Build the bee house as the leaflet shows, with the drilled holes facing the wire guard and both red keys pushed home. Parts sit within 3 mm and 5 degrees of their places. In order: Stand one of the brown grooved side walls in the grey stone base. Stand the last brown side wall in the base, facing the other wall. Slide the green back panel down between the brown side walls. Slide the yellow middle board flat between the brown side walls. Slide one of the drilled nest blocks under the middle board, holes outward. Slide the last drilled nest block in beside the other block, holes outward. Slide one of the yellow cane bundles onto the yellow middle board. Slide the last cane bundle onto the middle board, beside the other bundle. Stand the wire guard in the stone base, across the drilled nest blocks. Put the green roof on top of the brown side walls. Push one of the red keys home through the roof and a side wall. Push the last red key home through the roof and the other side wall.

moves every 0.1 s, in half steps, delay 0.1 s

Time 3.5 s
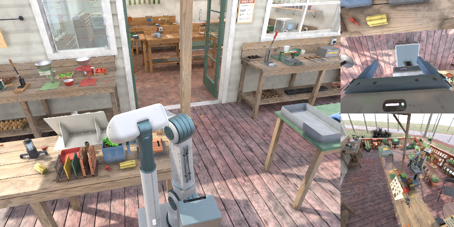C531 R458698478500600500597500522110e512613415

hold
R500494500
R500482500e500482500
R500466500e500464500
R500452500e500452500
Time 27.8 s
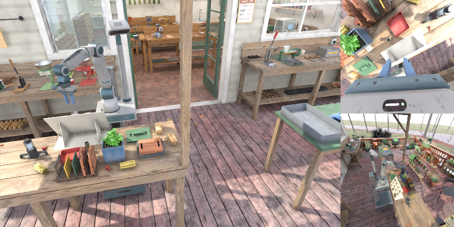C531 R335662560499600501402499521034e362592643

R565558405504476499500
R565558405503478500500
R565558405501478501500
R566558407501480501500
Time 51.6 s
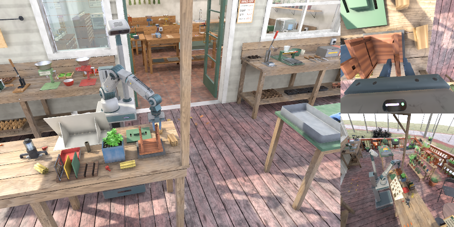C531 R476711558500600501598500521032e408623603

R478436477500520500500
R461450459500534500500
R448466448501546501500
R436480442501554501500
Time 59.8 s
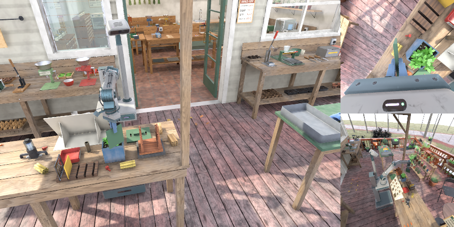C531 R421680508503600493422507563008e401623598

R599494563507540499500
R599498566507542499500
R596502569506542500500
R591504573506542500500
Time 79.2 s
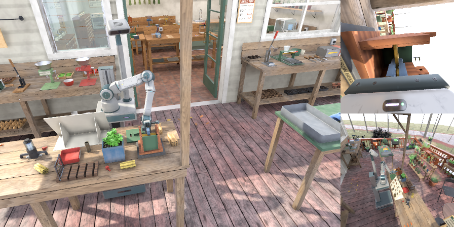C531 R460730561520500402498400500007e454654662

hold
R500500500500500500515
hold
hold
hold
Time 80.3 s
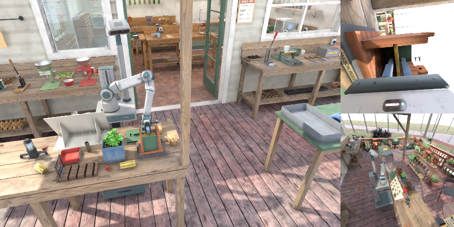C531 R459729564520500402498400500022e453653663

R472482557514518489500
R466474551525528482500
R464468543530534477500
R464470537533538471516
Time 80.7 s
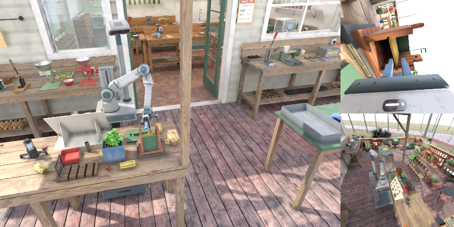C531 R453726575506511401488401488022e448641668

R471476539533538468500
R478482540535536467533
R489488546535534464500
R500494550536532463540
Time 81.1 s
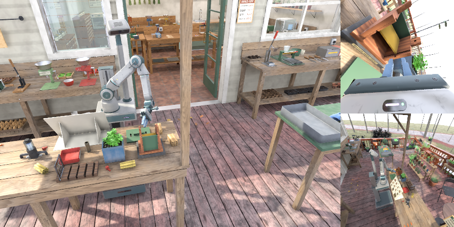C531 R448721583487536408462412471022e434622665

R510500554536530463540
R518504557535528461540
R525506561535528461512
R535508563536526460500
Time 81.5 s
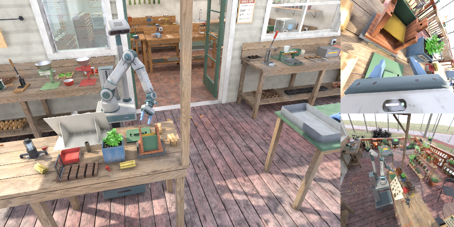C531 R450721595482562424434435462072e422610660

R542510565538524461500
R545514568538524461500
R551518571536526463500
R552522569535526464500
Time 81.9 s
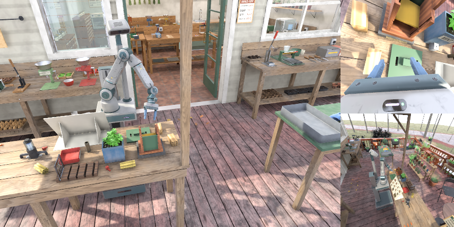C531 R458723608490583446414466462072e414605657

R551532568535526467500
R545542562535526470500
R536554546527524477500
R525560529520518484500
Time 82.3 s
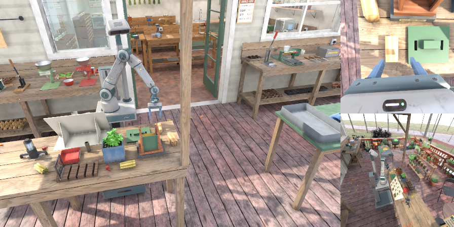C531 R468730622502595468403494475072e414605654

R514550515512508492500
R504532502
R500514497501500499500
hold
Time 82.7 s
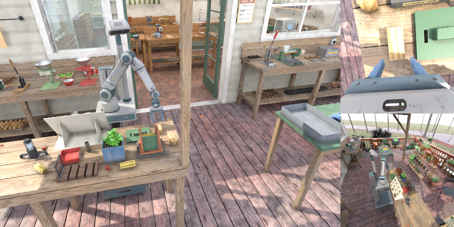C531 R470739624505597474402500480072e420610651

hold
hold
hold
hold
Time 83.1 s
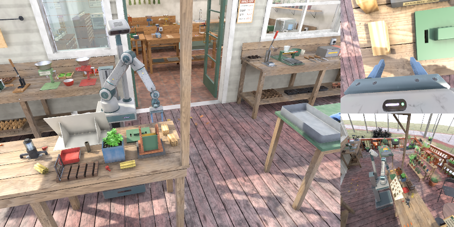C531 R470739624506597475402501481072e420610651

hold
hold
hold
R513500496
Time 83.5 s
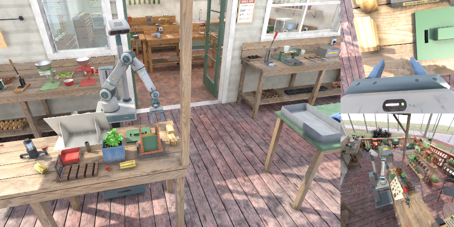C531 R470739624506597475402501481072e420610651

R530500494
R553500489500498500500
R571500485499496501500
R583500482
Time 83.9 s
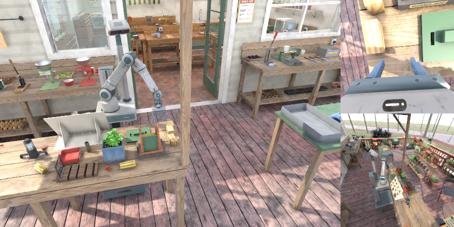C531 R478739623506597475402500480072e423612650

R583500482500496500500
R564500486
R543498490
R521498496
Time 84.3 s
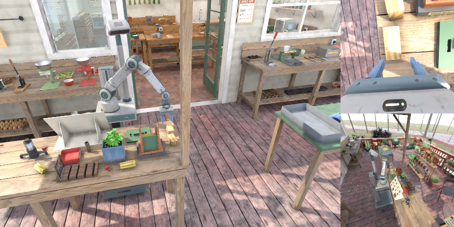C531 R493739620505597475403500478072e430619646

hold
hold
hold
R500508497
R500516494
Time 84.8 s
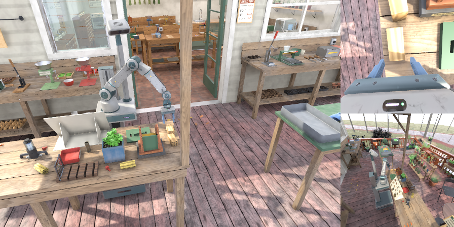C531 R495739620506597475403500477072e431620646

R500530492
R500538492
R502542490
R502542490
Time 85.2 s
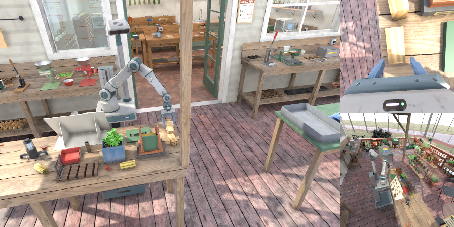C531 R495745618506597475403500478072e434623645

R500534492499500499500
R500522494
R501510499
hold
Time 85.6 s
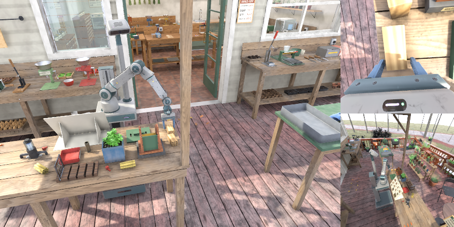C531 R495752617506596474403500477072e438627645

hold
R499498499500500500460
R499500499500500500460
R499500499500500500460
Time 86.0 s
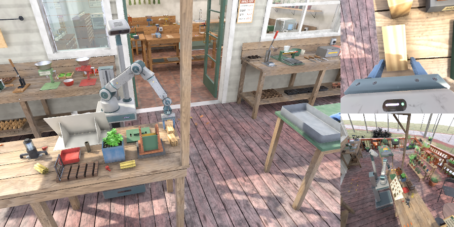C531 R495752617506596474403500478068e438628645

R499500501500500500490
R499496501500500500490
R500480500500500500490
R500464500
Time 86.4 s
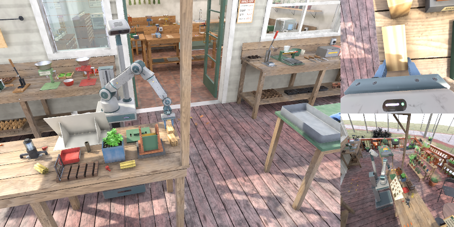C531 R495752617506596474403500477050e438628645

R500470500
hold
R500498500
hold
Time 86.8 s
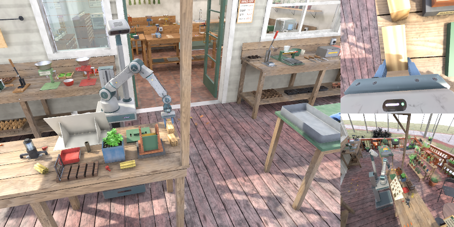C531 R495747617506596474403500478050e435625645

hold
hold
R489492494
R472482485
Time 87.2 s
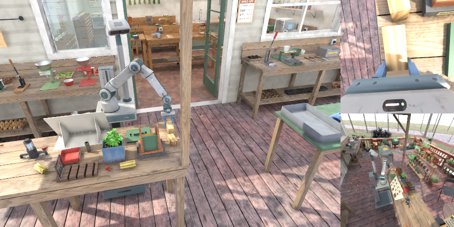C531 R495747617506596474403500477050e435625645

R444472473499502501500
R420468463
R401472459499504501500
R392478459500504500500
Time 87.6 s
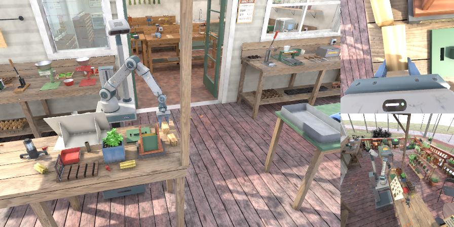C531 R483742611506596473402500478050e429618643

R392486459
R402492458500502500500
R428498456500502500500
R456502459
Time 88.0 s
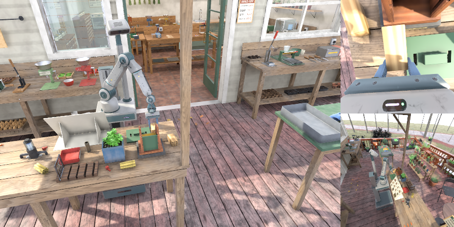C531 R462739602506596474402500480050e418610641

R482504470
R496504482
R502502490500500500500
hold
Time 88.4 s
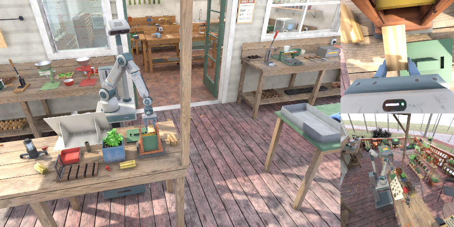C531 R459740596505596474402500481050e416610637

hold
hold
R499500496
R500500489
R503500480
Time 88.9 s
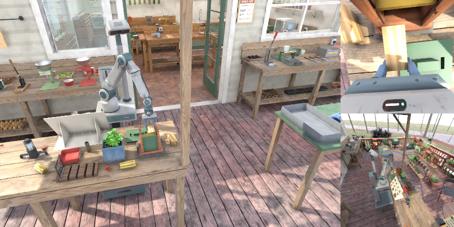C531 R459740596505596474402500481050e416610636

R505500473501498501500
R507498466
R508498459500500500500
R510498452
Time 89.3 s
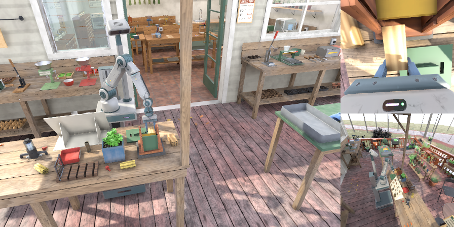C531 R460741591505597475402500480050e416611632

R510500449
R508502451
R507502455
R506502469
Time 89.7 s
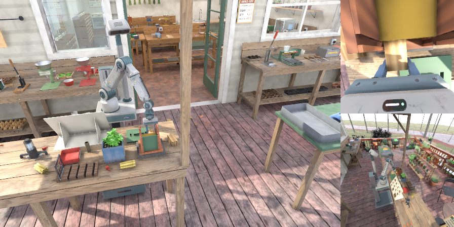C531 R462741581505597475402500480050e416614625

R505502482
R502502493
hold
hold
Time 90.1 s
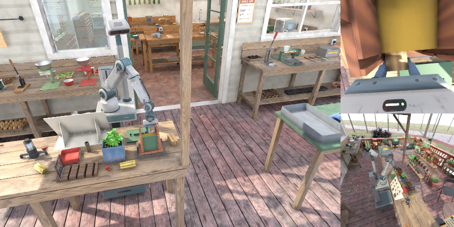C531 R463741576505596474402500480050e417616623

R500502500500500500512
hold
hold
hold
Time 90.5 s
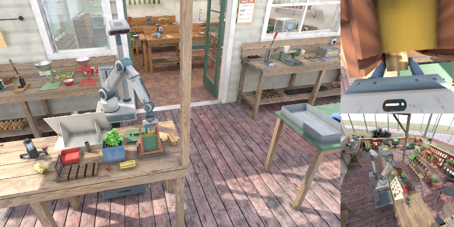C531 R463741576505596474402500480062e417616623

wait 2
R497500514
R494500528
R492496541493500498500
R492494541483500497500
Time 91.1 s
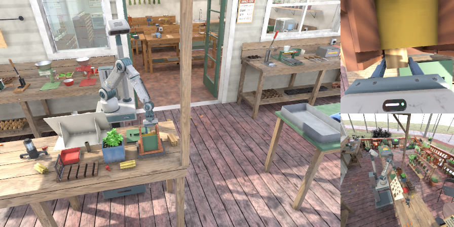C531 R463741579505596474402500480062e417615624

R496492528475498497500e537492594
R498492510470498495500e548506606
R501492499470498495491e550516607
R501492499479500495500e539518584
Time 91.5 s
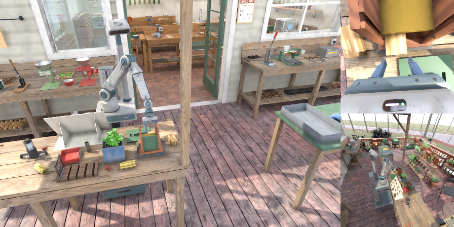C531 R462740584508591460402500479062e423614642

R501494499489500497460e521512549
R499498493496500498462
R502500484500500500490
R506500475
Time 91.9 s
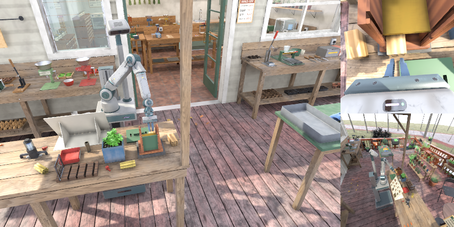C531 R462739583511586451402500479015e429616653

R507500461
R507500455
R507500458
R505500465
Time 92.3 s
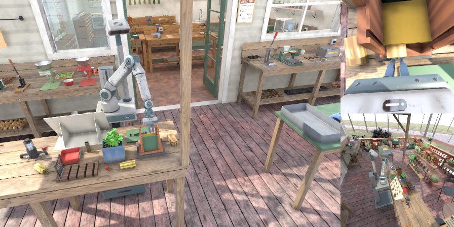C531 R463739577511587451402500479014e428617646

R503500475
R503500483
R502500490
hold
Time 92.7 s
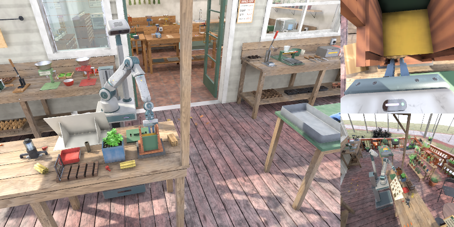C531 R464739571511587451402500479014e427618640

hold
hold
R498498510
R495498524
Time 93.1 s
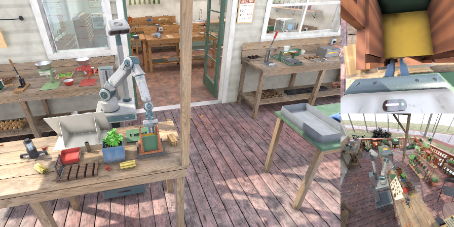C531 R464739571511587451402500479014e427618640

R494496549500496503500
R498496568498490507500
R511494575500476514500
R522496570499464520503
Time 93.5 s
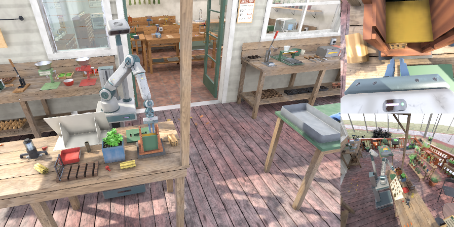C531 R464739581511587451403497474014e427616648

R531494550499456525500
R539492532499450528521
R545486515499448528500
R542484504499446528519
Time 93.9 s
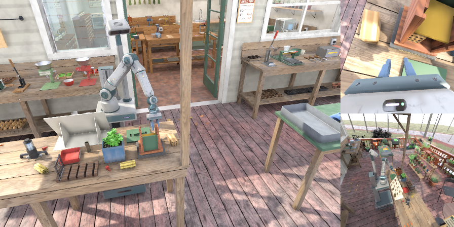C531 R471737591510588454419480445036e424613648

R541482500501446530500
R540480495502446528517
R540480490502446528500
R539480488504446527500
